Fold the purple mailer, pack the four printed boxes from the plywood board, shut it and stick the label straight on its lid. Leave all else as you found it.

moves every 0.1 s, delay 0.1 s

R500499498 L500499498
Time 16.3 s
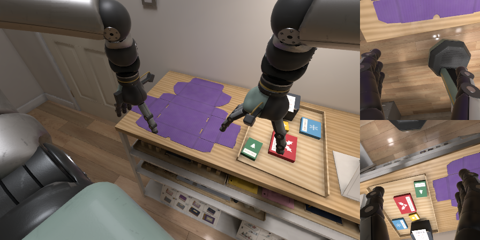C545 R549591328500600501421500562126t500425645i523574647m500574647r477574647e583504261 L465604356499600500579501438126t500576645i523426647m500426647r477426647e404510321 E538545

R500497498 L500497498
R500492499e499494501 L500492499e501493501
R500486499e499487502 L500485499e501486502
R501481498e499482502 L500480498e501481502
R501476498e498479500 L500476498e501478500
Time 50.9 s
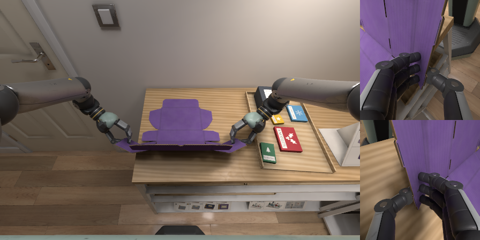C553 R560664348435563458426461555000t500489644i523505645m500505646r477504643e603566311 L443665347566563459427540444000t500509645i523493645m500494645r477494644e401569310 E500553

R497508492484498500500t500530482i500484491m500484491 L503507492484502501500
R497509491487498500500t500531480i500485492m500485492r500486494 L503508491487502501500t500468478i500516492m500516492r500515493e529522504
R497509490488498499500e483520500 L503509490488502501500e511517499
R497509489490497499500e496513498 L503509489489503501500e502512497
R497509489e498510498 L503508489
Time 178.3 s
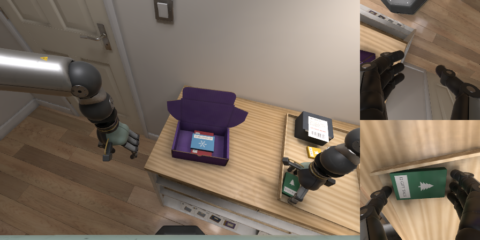C553 R610671303501600501550498587103t500439645i523560647m500560647r477558647e646558252 L450639323500600500400500499056t500538645i523464647m500464647r477464647e389533301 E500553

Rt500503500i500496500m500496500r500495500
Rt500503500i500496500m500496500r500495500
Rt500503500i500496500m500496500r500495500
Rt500503500i500496500m500496500r500495500
Rt500504500i500496500m500496500r500495500
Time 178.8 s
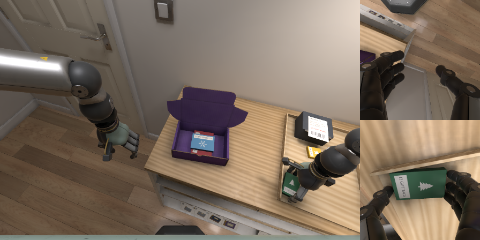C553 R610671303501600502550498587093t500443645i523554647m500554647r477551647e646558252 L450639323500600500400500499056t500538645i523464647m500464647r477464647e389533301 E500553

Rt500504500i500495500m500496500r500495500
Rt500499500m500495500r500499500
Rt500499500i500495500m500495500
Ri500501500m500495500
Rt500505500i500500499m500500499r500499500
Rt500510500i500498500m500499500r500497500
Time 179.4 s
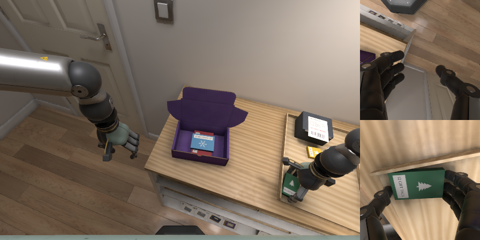C553 R610671303501600502550498587088t500442645i523549647m500548647r477548646e646558252 L450639323500600500400500499056t500538645i523464647m500464647r477464647e389533301 E500553

Rt500514500i500495500m500496500r500494500
Rt500514500i500493500m500494500r500493500
Rt500514500i500492500m500491500r500491500
hold
Ri500492500
R499497499
R499485499
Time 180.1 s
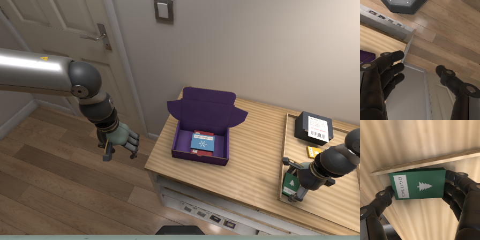C553 R610671303501600502550498587085t500446644i523549646m500548646r477547647e646558252 L450639323500600500400500499056t500538645i523464647m500464647r477464647e389533301 E500553

R498473500
R494471503500496500500
R488475507500491500500
R478481513500485500500
R471487519500480499500
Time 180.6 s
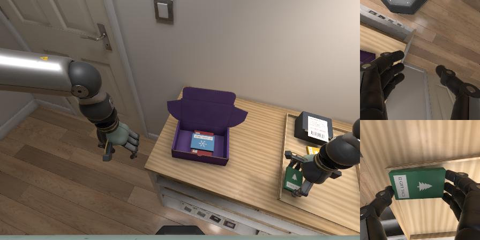C553 R606659306501600502541498591085t500446644i523549646m500548646r477547647e646556251 L450639323500600500400500499056t500538645i523464647m500464647r477464647e389533302 E500553

R467490521500478499500e490496542
R466490520500477500500
R466490518500477500500
R467493516499478500500
R467493517500478501500
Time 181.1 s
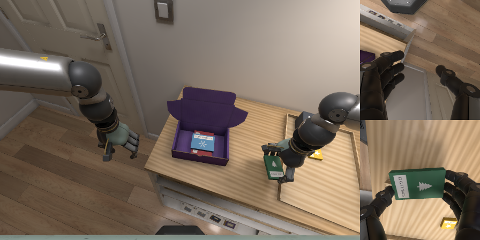C553 R588654316501600502500498600085t500446644i523549646m500548646r477547647e641554270 L450639322500600500400500499056t500538645i523464647m500464647r477464647e389533301 E500553

R466493517500478501500
R466494516500478500500
R466495517500478500500
R464495517500478501500e474495535
R462495517501478501500
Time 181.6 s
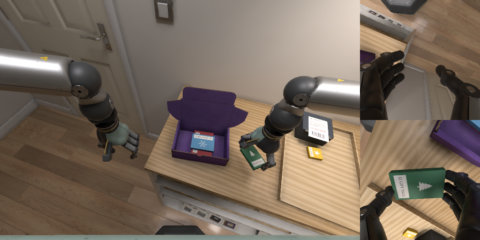C553 R569651326499600501458499591085t500446644i523549646m500548646r477547647e630554289 L450639322500600500400500499056t500538645i523464647m500464647r477464647e389533301 E500553

R462495517501478500500
R463497516500478500500
R464498516500477501500
R466498516500478501500
R465498516501478500500e465496523
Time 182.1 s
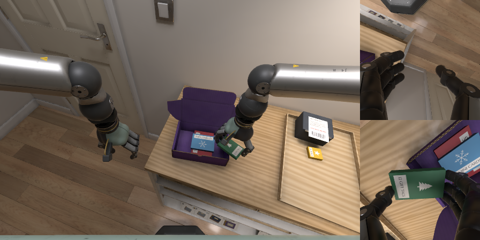C553 R549650336498600501424498564085t500446644i523549646m500548646r477547647e614552305 L450639322500600500400500499056t500538645i523464647m500464647r477464647e389533301 E500553

R465499515501478500500e466494522
R466500515500478500500
R466501516500478501500
R470506514500481501500
R478512512501486500500
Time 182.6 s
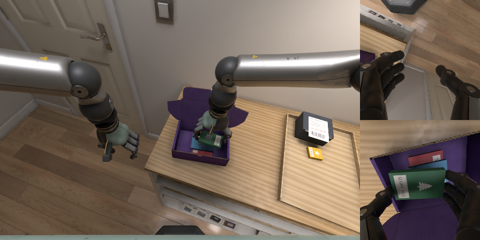C553 R531650344498600500405498531085t500446644i523549646m500548646r477547647e595551316 L450639322500600500400500499056t500538645i523464647m500464647r477464647e389533301 E500553

R489521508501492500500
R497527504
R501525502
R502518502
R501510500
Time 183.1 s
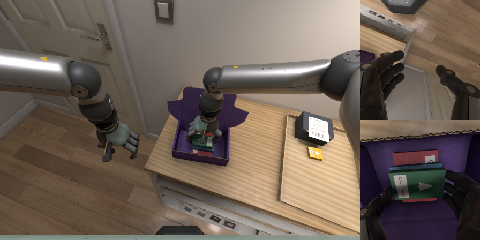C553 R525662349498600501402498518085t500446644i523549646m500548646r477547647e586557319 L450639322500600500400500499056t500538645i523464647m500464647r477464647e389533301 E500553

hold
hold
hold
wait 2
R502499499
hold
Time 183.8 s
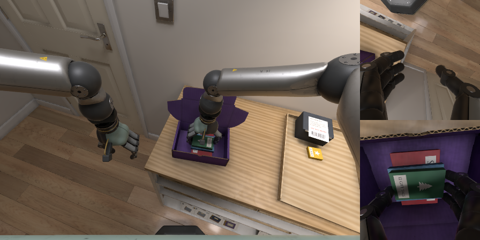C553 R525664349498600501402498518085t500446644i523549646m500548646r477547647e586559319 L450639322500600500400500499056t500538645i523464647m500464647r477464647e389533301 E500553

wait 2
Rt500507501i500496500m500496500r500496500
Rt500501500i500500501m500500501r500500501
Rt500499500i500501500m500501500r500501500
R501499499i500501500m500501500r500501500
Rt500499500i500501500m500501500r500501500
Rt500499500i500501500m500501500r500501500
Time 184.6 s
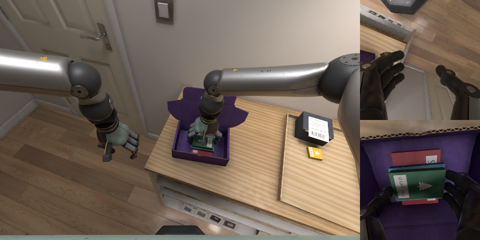C553 R525664349498600501402498518088t500444644i523550647m500550647r477549647e586559319 L450639322500600500400500499056t500538645i523464647m500464647r477464647e389533301 E500553

Rt500495500i500505500m500505500r500505500
Rt500493500i500508500m500508500r500509500
Rt500494500i500508500m500508500r500509500
Rt500498500
Rm500503500
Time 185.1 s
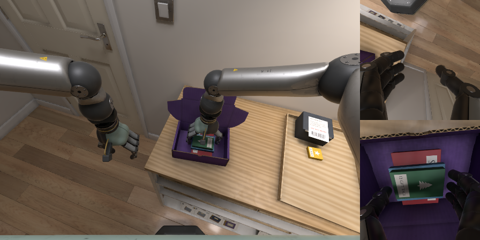C553 R526664349498600501402498518101t500439645i523557647m500557647r477557647e586559319 L450639322500600500400500499056t500538645i523464647m500464647r477464647e389533301 E500553

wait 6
R500498499
R500490499
R500477499
R502469499e504481500
R505469498e506478499
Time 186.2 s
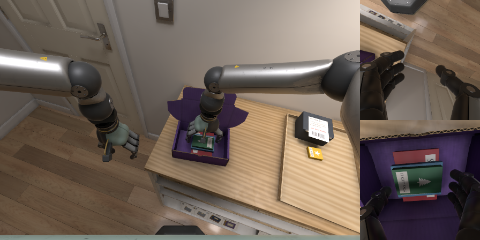C553 R525659349498600501402498518103t500439645i523559647m500559647r477559647e587556319 L450639322500600500400500499056t500538645i523464647m500464647r477464647e389533301 E500553

R515476496e514485495
R532487493e527492489
R546496491
R553501489
R555502488499501500500
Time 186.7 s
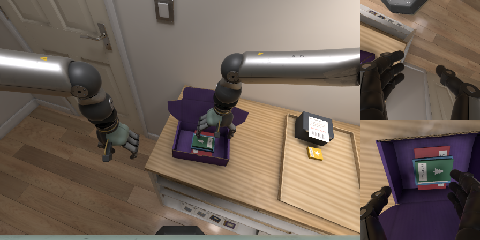C553 R538649347498600501402498518103t500439645i523559647m500559647r477559647e600549314 L450640322500600500400500499056t500538645i523464647m500464647r477464647e389533301 E500553

R554502488
R554503489500501500500e538497471
R553503489
R554502489500501500500
R553503489
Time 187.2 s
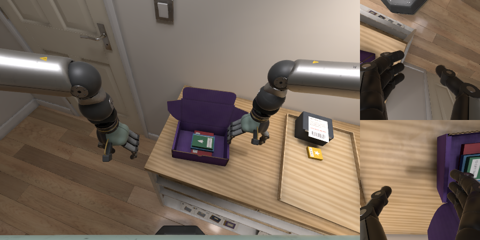C553 R568651341498600501402498519103t500439645i523559647m500559647r477559647e622549298 L450639322500600500400500499056t500538645i523464647m500464647r477464647e389533301 E500553

R554503489
R554503489500501500500
R552503489e519499470
R553503489
R553503490500501499500
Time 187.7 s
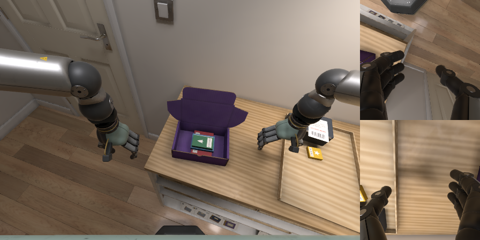C553 R598653336497600501402497521103t500439645i523559647m500559647r477559647e636550279 L450639322500600500400500499056t500538645i523464647m500464647r477464647e389533301 E500553

R553504489
R554504489500501500500
R553504490
R553504490
R552504490500501499500
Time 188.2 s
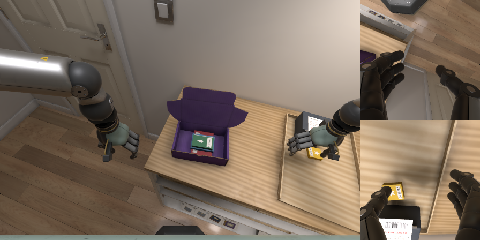C553 R628656331497600500403497522103t500439645i523559647m500559647r477559647e643552265 L450640323500600500400500499056t500538645i523464647m500464647r477464647e389533301 E500553

R540503492
R518501497
R503499499
hold
hold
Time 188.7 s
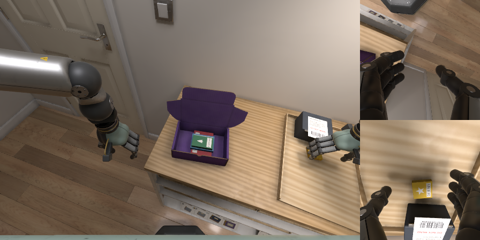C553 R645658328497600500403497523103t500439645i523559647m500559647r477559647e644553261 L450640323500600500400500499056t500538645i523464647m500464647r477464647e388533301 E500553

hold
hold
R498499499
hold
hold
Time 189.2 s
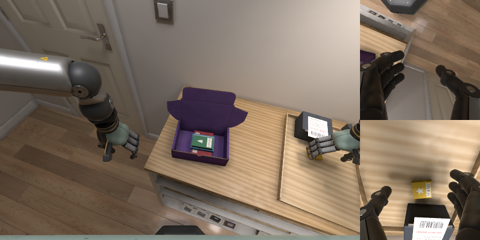C553 R645658328498600500403498523103t500439645i523559647m500559647r477559647e644553261 L450640323500600500400500499056t500538645i523464647m500464647r477464647e389533301 E500553

hold
R499503502t500505501i500497500m500497500r500497500
R499508504t500507501i500495500m500496500r500496500
R500510505t500506500m500496500e496499513
R500509506t500503500i500495500m500496500r500496500
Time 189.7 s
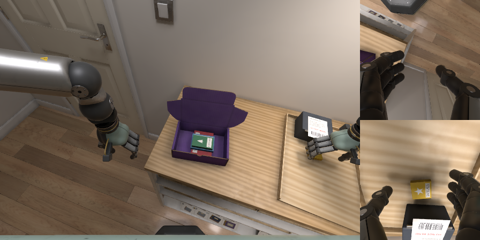C553 R645660329498600500403498523098t500442645i523557647m500557647r477557647e643554263 L450639323500600500400500499056t500538645i523464647m500464647r477464647e389533301 E500553

R500508507i500495500m500496500r500496500
R499510505t500501500i500495500m500496500r500496500
R500510505t500502500i500495500m500496500r500496500
R500510506t500503500i500495500m500495500r500496500
R500512506t500503500i500495500r500496500
